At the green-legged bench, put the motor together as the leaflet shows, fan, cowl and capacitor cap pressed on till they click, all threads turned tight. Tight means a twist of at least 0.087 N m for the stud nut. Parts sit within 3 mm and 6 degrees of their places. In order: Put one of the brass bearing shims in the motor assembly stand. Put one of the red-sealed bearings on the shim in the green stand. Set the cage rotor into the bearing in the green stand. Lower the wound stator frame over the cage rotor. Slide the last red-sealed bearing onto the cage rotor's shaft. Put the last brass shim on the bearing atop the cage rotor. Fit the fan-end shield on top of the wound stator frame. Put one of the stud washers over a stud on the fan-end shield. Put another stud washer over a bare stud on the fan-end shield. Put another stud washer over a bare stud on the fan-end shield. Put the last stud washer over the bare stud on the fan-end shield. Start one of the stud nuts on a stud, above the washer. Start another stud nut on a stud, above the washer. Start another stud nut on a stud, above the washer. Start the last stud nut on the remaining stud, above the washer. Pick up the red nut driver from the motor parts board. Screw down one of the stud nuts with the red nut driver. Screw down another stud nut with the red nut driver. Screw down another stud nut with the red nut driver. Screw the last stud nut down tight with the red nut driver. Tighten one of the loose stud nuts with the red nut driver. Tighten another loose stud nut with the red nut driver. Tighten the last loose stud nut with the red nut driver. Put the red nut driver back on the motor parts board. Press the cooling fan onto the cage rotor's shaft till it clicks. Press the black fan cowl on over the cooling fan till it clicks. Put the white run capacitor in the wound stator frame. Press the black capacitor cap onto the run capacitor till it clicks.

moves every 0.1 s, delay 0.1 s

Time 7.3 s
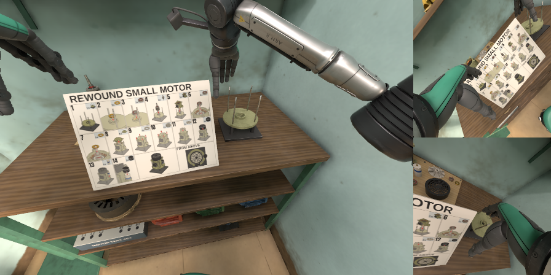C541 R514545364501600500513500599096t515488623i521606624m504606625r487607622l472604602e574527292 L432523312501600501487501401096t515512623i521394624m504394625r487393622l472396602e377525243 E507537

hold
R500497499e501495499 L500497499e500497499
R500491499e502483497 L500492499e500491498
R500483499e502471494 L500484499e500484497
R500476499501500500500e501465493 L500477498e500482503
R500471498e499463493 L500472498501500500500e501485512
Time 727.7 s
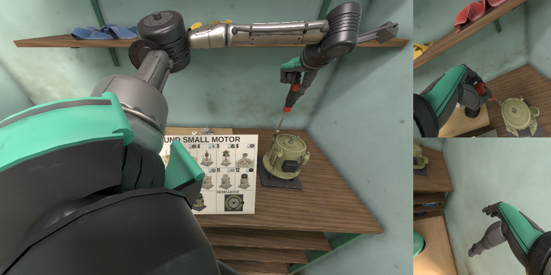C539 R609522184500600500576500565096t515488623i521606624m504606625r487607622l472604602e565534116 L576544366519596521512519403014t511473624i516434626m507455563r490457556l478458551e486508344 E557539

L500499498501474497500
hold
hold
Lt509459482
hold
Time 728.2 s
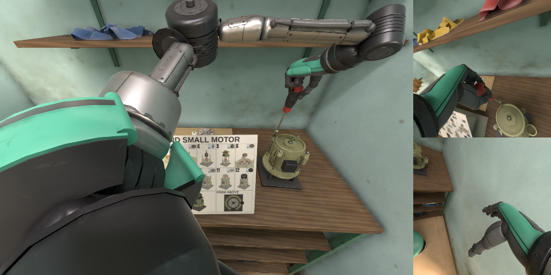C539 R609523184500600500576500565096t515488623i521606624m504606625r487607622l472604602e565535116 L576544366514595528553517417014t511473624i516434626m507455563r490457556l478458551e498504339 E557539

L501500500500501501500
L501503500499507502500
L499505500499514502500
L498505500499518502500
L498504501500518503500
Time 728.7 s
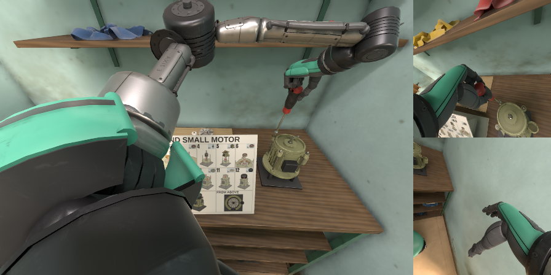C539 R609523184500600500576500565096t515488623i521606624m504606625r487607622l472604602e565535116 L576545366515595526545517412014t511473624i516434626m507455563r490457556l478458551e495505341 E557539

L499503501500518503500
L500502502500518503500
L501502502500518503500
L501502501500517503500
L500503500500513502500
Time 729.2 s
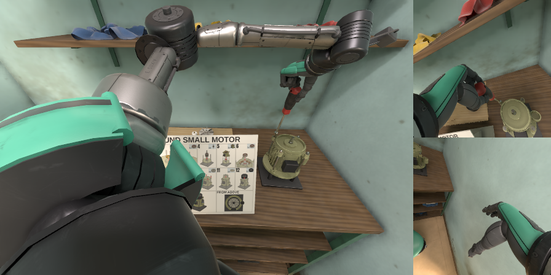C539 R609523184500600500576500565096t515488623i521606624m504606625r487607622l472604602e565535116 L576546366517596521514519403014t514474625i516434626m507455563r490457556l478458551e487507344 E557539

L500500500500499500500
hold
hold
hold
hold
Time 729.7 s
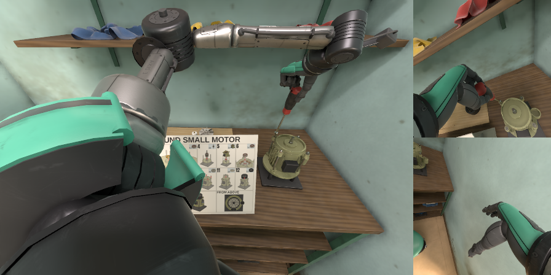C539 R609523184500600500576500565096t515488623i521606624m504606625r487607622l472604602e565535116 L576546366517596521509519402014t515474625i516434626m507455563r490457556l478458551e485508344 E557539

hold
L499500501
Lt503459481
hold
hold
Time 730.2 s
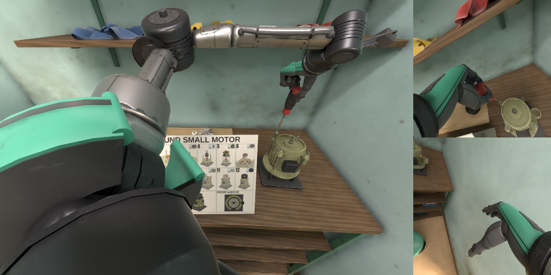C539 R609523184500600500576500565096t515488623i521606624m504606625r487607622l472604602e565535116 L576546366517596521509519402014t515474625i516434626m507455563r490457556l478458551e485508344 E557539

hold
L500500500
hold
hold
hold
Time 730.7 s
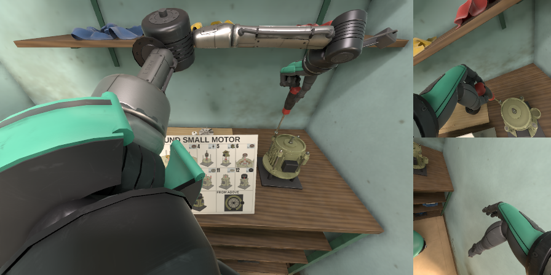C539 R609523184500600500576500565096t515488623i521606624m504606625r487607622l472604602e565535116 L576546366517596521509519402014t511473624i516434626m507455563r490457556l478458551e485508344 E557539

hold
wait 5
Lt508459482i507542478
hold
L500500500500502500500
L500501500500507501500
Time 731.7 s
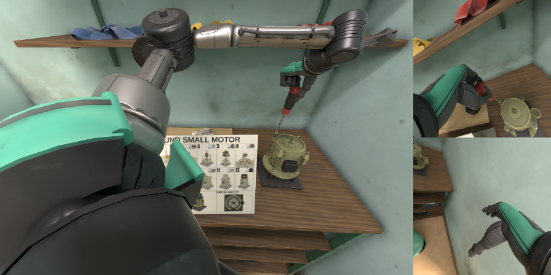C539 R609523184500600500576500565096t515488623i521606624m504606625r487607622l472604602e565535116 L576546366517596521509519402014t511473624i516434626m507455563r490457556l478458551e485508344 E557539

L500501500500512502500
L499501501500514503500
L499502501500515503500
L500502501500515503500
L500502500500515502500
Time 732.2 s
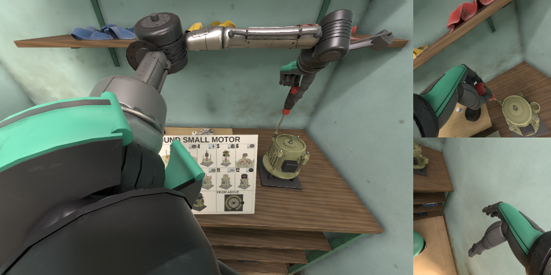C539 R609523184500600500576500565096t515488623i521606624m504606625r487607622l472604602e565535116 L576546366517597518490520402014t512473625i516434626m507455563r490457556l478458551e480510345 E557539

L500502501499516502500
L500502501499516503500
L500501501500516503500
L500502500500515503500
L500502501499515503500
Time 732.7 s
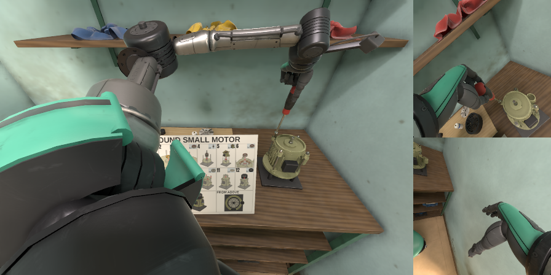C539 R609523184500600500576500565096t515488623i521606624m504606625r487607622l472604602e565535116 L576546366517598513464519409014t513473625i515434626m507455563r490457556l478458551e474513346 E557539

L500502500499516503500
L500502501499516503500
L500502501500516502500t505459482
L500502501500515502500
L500503501499515503500
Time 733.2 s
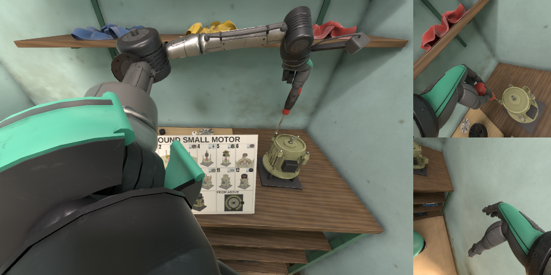C539 R609523184500600500576500565096t515488623i521606624m504606625r487607622l472604602e565535116 L576546366515598509440517422014t513474625i515434626m507455563r490457556l478458551e469516347 E557539

L500503501499515503500
L500503501499516503500
L500502501500516503500
L500502501500515503500t504459482
L501503501499515503500
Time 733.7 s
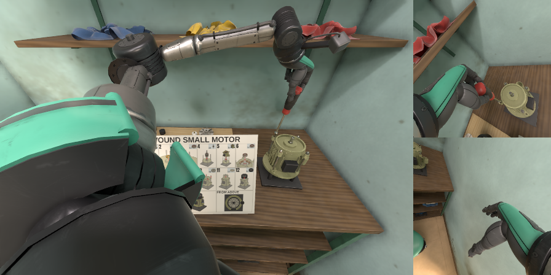C539 R609523184500600500576500565096t515488623i521606624m504606625r487607622l472604602e565535116 L576546366513599506420514441014t513474625i515434626m507455563r490457556l478458551e466518347 E557539

L500503501499515504500
L500503501499516504500
L500503501499516503500
L500503501499516503500
L500503501500515503500
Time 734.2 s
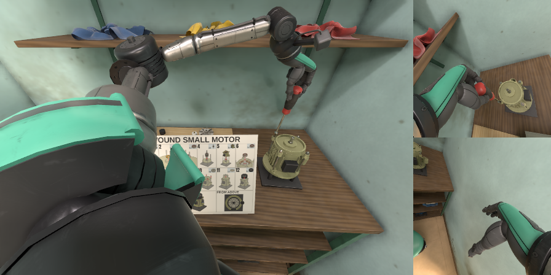C539 R609523184500600500576500565096t515488623i521606624m504606625r487607622l472604602e565535116 L576546366509600503407510464014t513474625i515434626m507455563r490457556l478458551e467519347 E557539

L500503501500515504500t503459482
L500503501500516504500
L500502500499516504500
L500502501499516503500
L500503501499516503500
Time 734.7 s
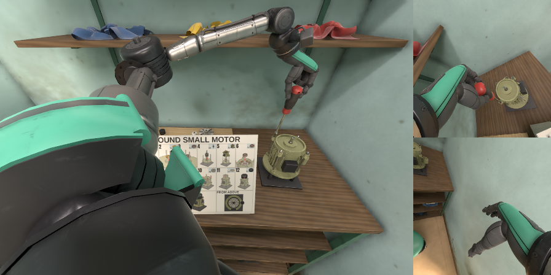C539 R609523184500600500576500565096t515488623i521606624m504606625r487607622l472604602e565535116 L576546366505600501401505490014t513474625i515434626m507455563r490457556l478458551e470519348 E557539

L500503501500516504500
L500503500500516504500
L501503500500515503500t501459482i508543477
L501502501499512503500
L500502501499508503500
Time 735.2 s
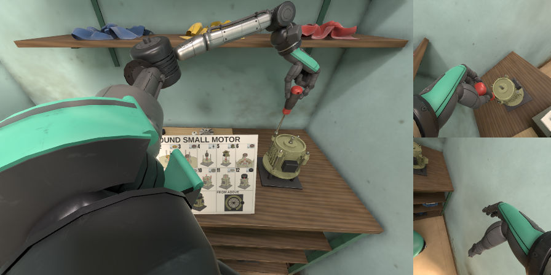C539 R609523184500600500576500565096t515488623i521606624m504606625r487607622l472604602e565535116 L576546366501600501401501516014t516474625i515434626m507455563r490457556l478458551e475519348 E557539

L500500500500498499500
L499500500501495499500t496459481
hold
L500500499
hold
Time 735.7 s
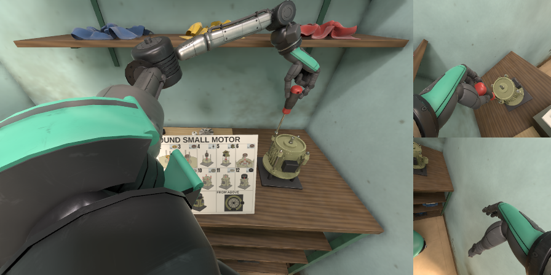C539 R609523184500600500576500565096t515488623i521606624m504606625r487607622l472604602e565535116 L576546366501600501401501516014t515474625i515434626m507455563r490457556l478458551e475519348 E557539

L501500499500499500500
L500500499500494499500
L499500499500489498500
L499500500500488498500t497459482
L499500500500490498500
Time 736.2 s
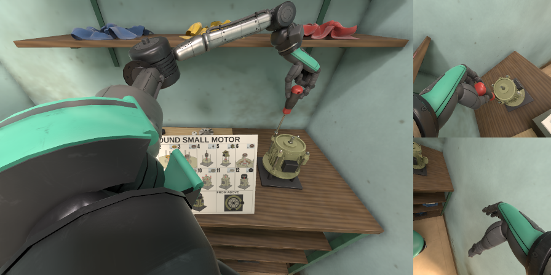C539 R609523184500600500576500565096t515488623i521606624m504606625r487607622l472604602e565535116 L576546366502600501400502508014t513474625i515434626m507455563r490457556l478458551e473520348 E557539

L500498500
L500497500
L501495499t503460483
L500492498
L500490497
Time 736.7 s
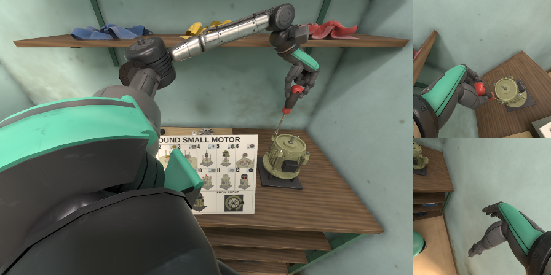C539 R609523184500600500576500565096t515488623i521606624m504606625r487607622l472604602e565535116 L576546366504600501400504498014t509473624i516434626m507455563r490457556l478458551e471520348 E557539

L500487497
L500485496
L499484495t511458482i507541479
hold
hold
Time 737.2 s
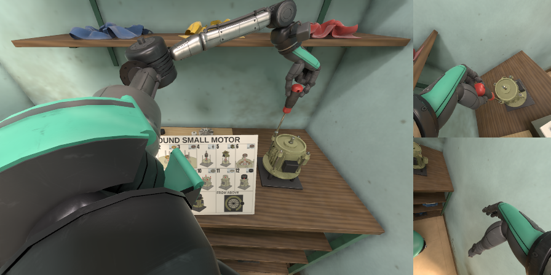C539 R609523184500600500576500565096t515488623i521606624m504606625r487607622l472604602e565534115 L576544365504600501400504498013t506473624i516434626m507455563r490457556l478458551e471519347 E557539

hold
hold
hold
hold
L500501501
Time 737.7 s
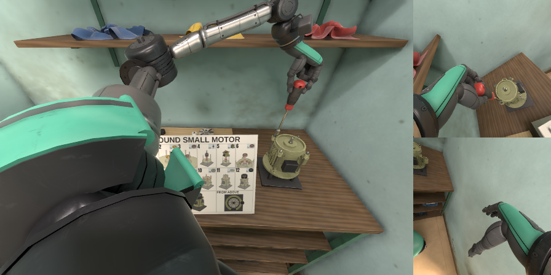C539 R609523184500600500576500565096t515488623i521606624m504606625r487607622l472604602e565535116 L576542365504600501400504499014t508473624i516434626m507455563r490457556l478458551e472519348 E557539

hold
L500500500
hold
hold
L500494500500499500500
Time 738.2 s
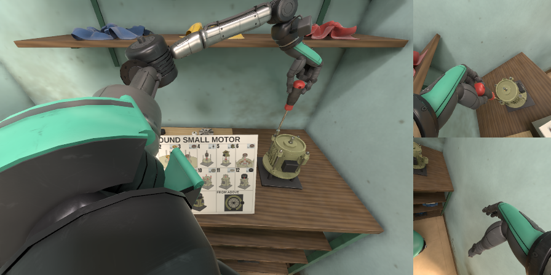C539 R609523184500600500576500565096t515488623i521606624m504606625r487607622l472604602e565535116 L576542366504600501400504499014t508473624i516434626m507455563r490457556l478458551e472519348 E557539

L501487498500498500500
L504481494499494500500
L506480490498489500500e504488497
L507485488498485499500e502488497
L507492489498483499500
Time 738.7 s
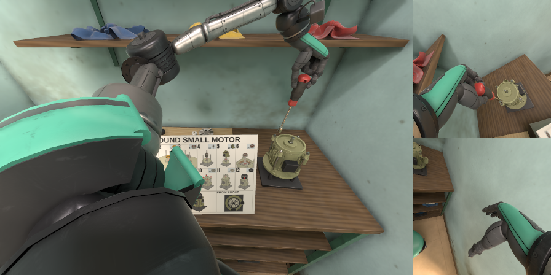C539 R609523184500600500576500565096t515488623i521606624m504606625r487607622l472604602e565535116 L577536363504600500401504491014t508473624i516434626m507455563r490457556l478458551e474516347 E557539

L506497491497482499500
L505498492497482499500
L505499493498482499500
L504499493498482499500
L504499493498482499500
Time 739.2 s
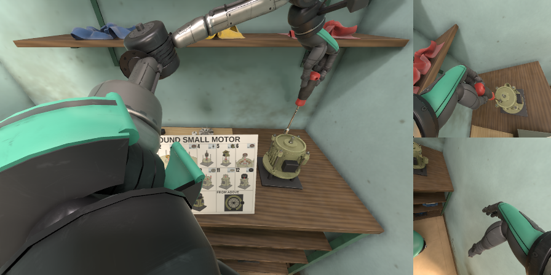C539 R609522184500600500576500565096t515488623i521606624m504606625r487607622l472604602e565534116 L581534359506600497408504461014t508473624i516434626m507455563r490457556l478458551e475513346 E557539

L504499494497482498500
L504500494497482498500
L503500494498482498500e505491497
L503501494498482498500
L503500494498482498500
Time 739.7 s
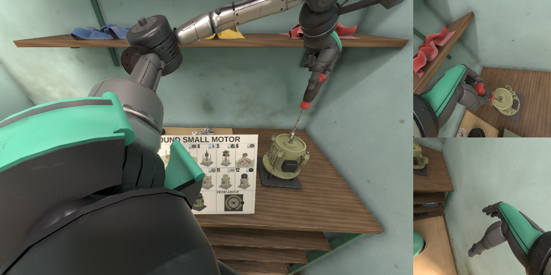C539 R609523184500600500576500565096t515488623i521606624m504606625r487607622l472604602e565535116 L583534356510599494423504436014t508473624i516434626m507455563r490457556l478458551e477510345 E557539

L503501494498482498500
L504501494499482498500
L504502493499482498500
L503502493499482498500
L503502493499482497500
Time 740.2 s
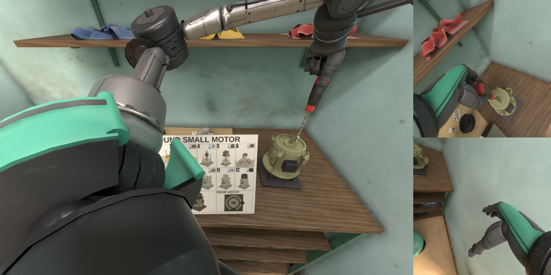C539 R609523184500600500576500565096t515488623i521606624m504606625r487607622l472604602e565535116 L585535352516599495450504413014t508473624i516434626m507455563r490457556l478458551e481507344 E557539

L503503494499482497500e512491495
L503503494499482497500
L503502494499482497500
L504503493500482497500
L504503493500482497500
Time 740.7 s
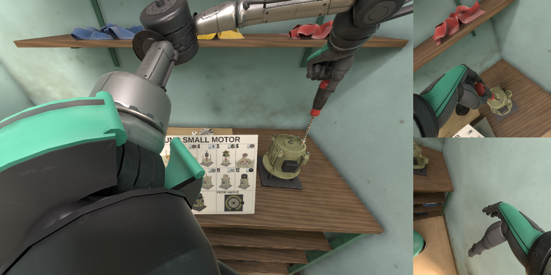C539 R609523184500600500576500565096t515488623i521606624m504606625r487607622l472604602e565535116 L587536349523597499480504402014t508473624i516434626m507455563r490457556l478458551e488504342 E557539

L504503493500482497500
L503503493500482497500
L503503493500483497500
L503504493501483497500e518494491
L504506493501483497500
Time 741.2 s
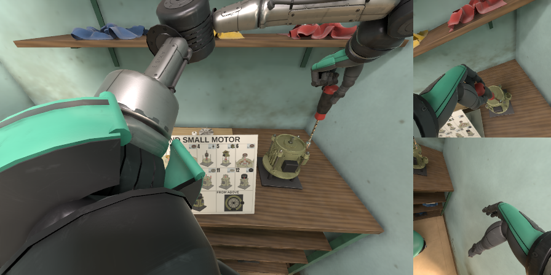C539 R609523184500600500576500565096t515488623i521606624m504606625r487607622l472604602e565535116 L589538346527596507512504401014t508473624i516434626m507455563r490457556l478458551e496502339 E557539

L504506494501483498500
L503506495500486498500
L502504497501490499500
L500503498
L499501499500499500500
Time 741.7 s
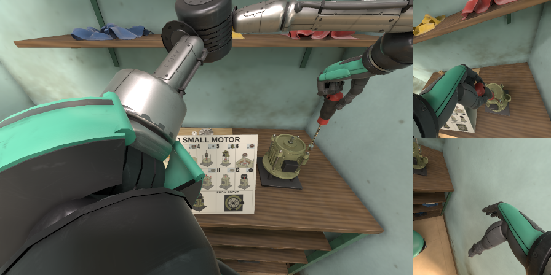C539 R609523184500600500576500565096t515488623i521606624m504606625r487607622l472604602e565535116 L591541344528595515537504407014t508473624i516434626m507455563r490457556l478458551e505501335 E557539

hold
hold
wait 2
L500499499
L500498498
hold
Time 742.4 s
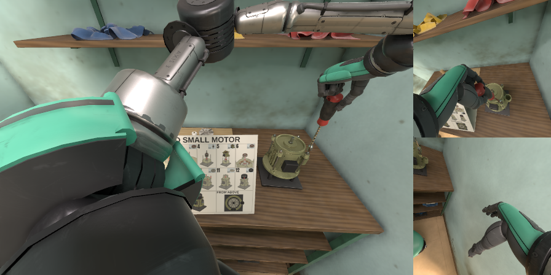C539 R609523184500600500576500565096t515488623i521606624m504606625r487607622l472604602e565535116 L591542343528595516538504408014t508473624i516434626m507455563r490457556l478458551e505501335 E557539

hold
hold
L499500500500500499500
L499502501
L499502502500500498500
L499502502
